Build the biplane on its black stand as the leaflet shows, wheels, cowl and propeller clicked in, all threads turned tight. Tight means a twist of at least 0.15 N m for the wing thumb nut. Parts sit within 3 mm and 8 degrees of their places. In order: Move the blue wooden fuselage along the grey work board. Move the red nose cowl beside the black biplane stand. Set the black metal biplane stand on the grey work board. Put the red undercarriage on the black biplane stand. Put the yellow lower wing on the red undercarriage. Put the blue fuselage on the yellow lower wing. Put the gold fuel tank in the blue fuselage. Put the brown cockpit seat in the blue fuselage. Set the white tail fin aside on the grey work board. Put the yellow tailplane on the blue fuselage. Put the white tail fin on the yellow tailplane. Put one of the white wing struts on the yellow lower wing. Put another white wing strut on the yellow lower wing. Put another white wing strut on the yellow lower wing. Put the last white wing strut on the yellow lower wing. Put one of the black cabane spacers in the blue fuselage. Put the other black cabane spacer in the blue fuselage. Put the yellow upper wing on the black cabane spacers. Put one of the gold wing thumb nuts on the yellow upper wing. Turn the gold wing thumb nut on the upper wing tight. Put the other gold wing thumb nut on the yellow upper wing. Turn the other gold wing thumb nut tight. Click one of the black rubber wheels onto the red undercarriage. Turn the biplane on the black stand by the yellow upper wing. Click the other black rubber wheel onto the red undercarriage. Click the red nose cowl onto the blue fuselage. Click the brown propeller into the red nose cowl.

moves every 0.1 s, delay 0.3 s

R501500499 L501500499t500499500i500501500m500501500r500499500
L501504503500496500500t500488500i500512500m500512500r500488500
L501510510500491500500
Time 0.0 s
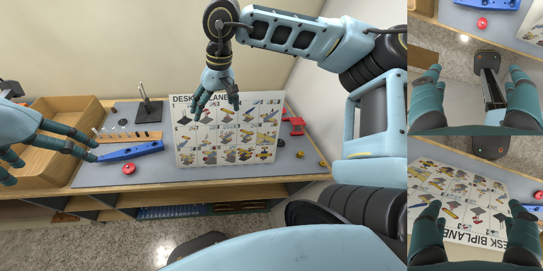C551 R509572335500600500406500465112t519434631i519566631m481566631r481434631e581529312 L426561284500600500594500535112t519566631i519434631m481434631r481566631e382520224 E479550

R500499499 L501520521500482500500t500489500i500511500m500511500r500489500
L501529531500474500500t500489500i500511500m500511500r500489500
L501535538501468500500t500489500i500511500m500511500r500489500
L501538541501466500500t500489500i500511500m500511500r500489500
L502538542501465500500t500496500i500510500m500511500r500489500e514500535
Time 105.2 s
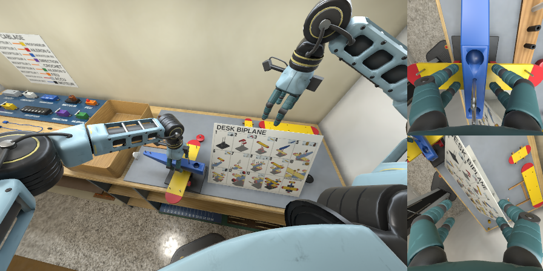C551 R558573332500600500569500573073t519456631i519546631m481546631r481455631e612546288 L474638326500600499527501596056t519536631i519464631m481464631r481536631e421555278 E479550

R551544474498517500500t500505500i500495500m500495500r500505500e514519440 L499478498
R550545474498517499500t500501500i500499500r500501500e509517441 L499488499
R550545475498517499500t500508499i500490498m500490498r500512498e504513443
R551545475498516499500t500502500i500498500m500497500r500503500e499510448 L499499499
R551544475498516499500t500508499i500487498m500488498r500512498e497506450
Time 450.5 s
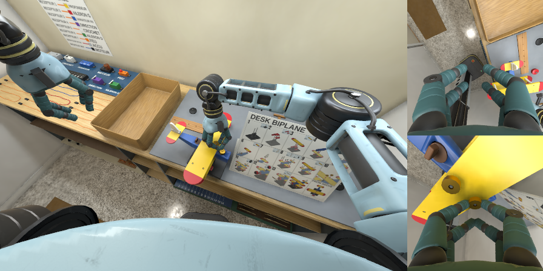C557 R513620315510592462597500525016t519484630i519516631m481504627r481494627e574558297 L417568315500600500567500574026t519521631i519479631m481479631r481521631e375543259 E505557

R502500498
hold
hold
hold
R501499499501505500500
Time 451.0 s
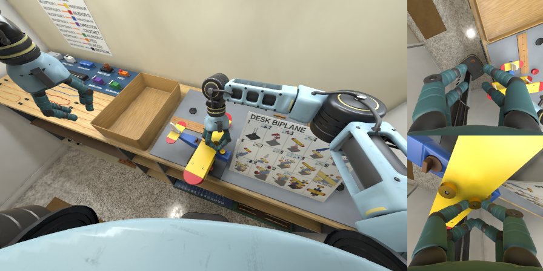C557 R513620315507592461598500518016t519484630i519516631m481504627r481494627e574558296 L417568315500600500567500574026t519521631i519479631m481479631r481521631e375543259 E505557

R500499500501512501500
R499499500501519501500
R499499499500524501500
R499499499500527500500
R498499498500527500500t500517493i500473487m500486492r500515492
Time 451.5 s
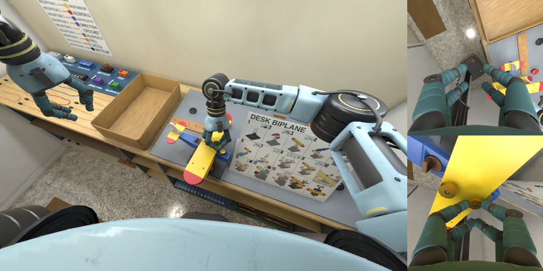C557 R513620315504592461599500510016t519484630i519516631m481504627r481494627e576559296 L417568315500600500567500574026t519521631i519479631m481479631r481521631e375543259 E505557

R499499497500523500500t500518492i501471485m500483490r500517490
R499499496500518500500
R499500496500511500500m500484490
Rt500517493m500484491r500516491
hold
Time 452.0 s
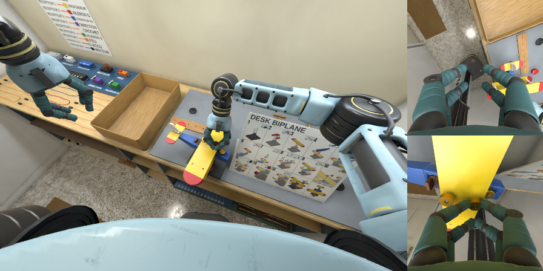C557 R512620315491592463597500476015t519485630i519516631m481505627r481494627e581559294 L417568315500600500567500574026t519521631i519479631m481479631r481521631e375543258 E505557

Ri501472486
hold
R501499498500500500500
hold
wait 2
R501499498
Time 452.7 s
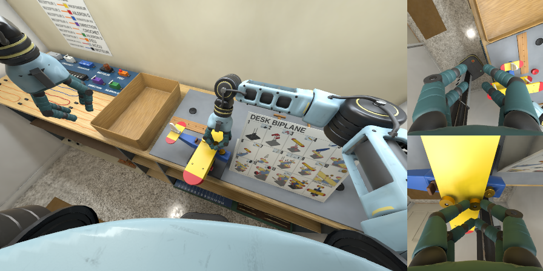C557 R511620315487592464594500467015t519485630i519516631m481505627r481494627e582560293 L417568315500600500567500574026t519521631i519479631m481479631r481521631e375543258 E505557

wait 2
Rm500485491r500515491
R501499498m500487491r500513491
Ri500473486
hold
Rm500488492r500512492
hold
Rt500509496i500484493m500495496r500505496
R500499497500500500500t500501500i500499500m500504500r500497500
R500499496500495501500t500498500i500502500m500507501r500494501
R501497496500485501500t500497500i500504500m500508501r500492501
R502496496500471500500t500496500r500494501
R504497497500455500500m500502501
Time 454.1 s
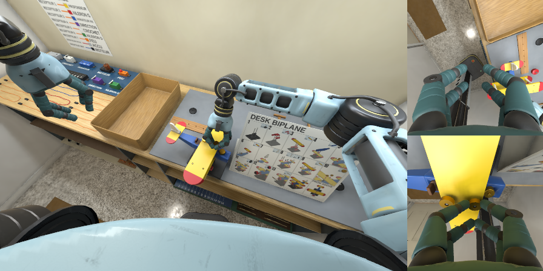C557 R511620315488592464594500467017t518483630i519517631m481507626r481492626e582560294 L417568315500600500567500574026t519521631i519479631m481479631r481521631e375543258 E505557

R504499499500448499500r500500501
R505502500500453500500i500501500m500505502r500496502
R504503500500466500500i500502500m500508503r500494503
R503502499500481500500
Rt500499500m500506502r500495502
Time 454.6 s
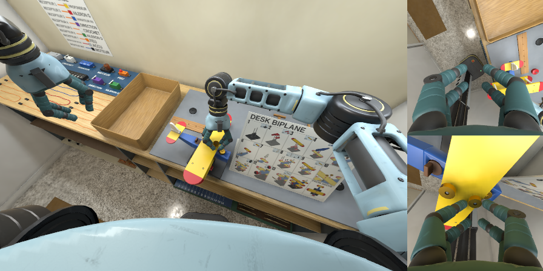C557 R513619315508592462598500521025t519479631i519520631m481513627r481485627e573558297 L417568315500600500567500574026t519521631i519479631m481479631r481521631e375543259 E505557

hold
Rm500502501r500498501
hold
hold
hold
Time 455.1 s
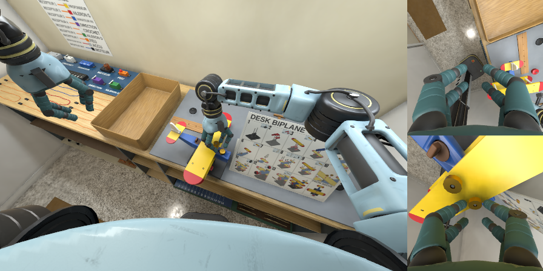C557 R514620315517592465590500544027t519478631i519522631m481521630r481479630e571558297 L417568315500600500567500574026t519521631i519479631m481479631r481521631e375543259 E505557

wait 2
R501500498500501500500t500504500i500495500m500496500r500504500
hold
R501500498500501500500m500496500r500504500
R501499499500501500500t500504500i500501500m500496500r500504500
Rm500496501r500504501
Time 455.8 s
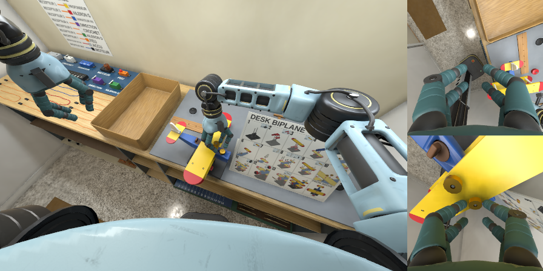C557 R514620315517592465590500543022t519481631i519520631m481520631r481480631e571558297 L417568315500600500567500574026t519521631i519479631m481479631r481521631e375543259 E505557

Rt500499500i500498499m500499500r500501500
R502500498t500510496i500480493m500484493r500516493
R502500498500501500500t500519491i500468484m500472484r500528484
R501500498500503500500t500520490i500468483m500473484r500527484
R500499498500507500500t500520490i500468482m500481488r500519488
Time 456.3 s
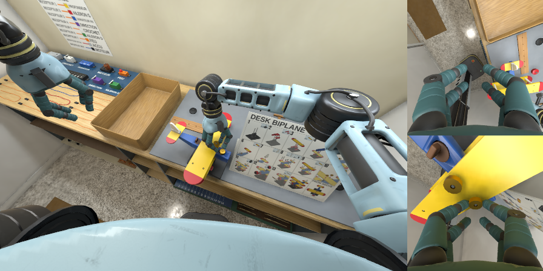C557 R514620315517592465591500542019t519483630i519518631m481513630r481487630e571558297 L417568315500600500567500574026t519521631i519479631m481479631r481521631e375543259 E505557

R500499498500515500500t500522489i500466479m500479486r500521486
R499499498500523500500t500524488i500462476m500476483r500524483
R499499499500528500500t500524487i500462475m500475482r500525482
R499499499500529501500i500462476
R499499499500525501500
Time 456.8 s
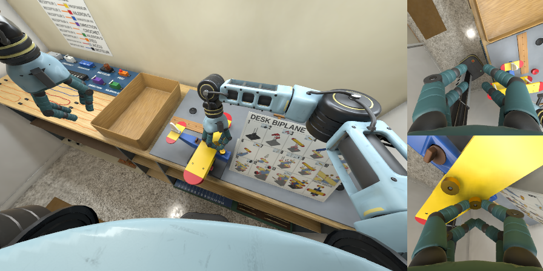C557 R513620315511592462596500527015t518485629i519516630m481505626r481495626e573559296 L417568315500600500567500574026t519521631i519479631m481479631r481521631e375543259 E505557

R500499499500519500500
R500499499500512500500
hold
hold
hold
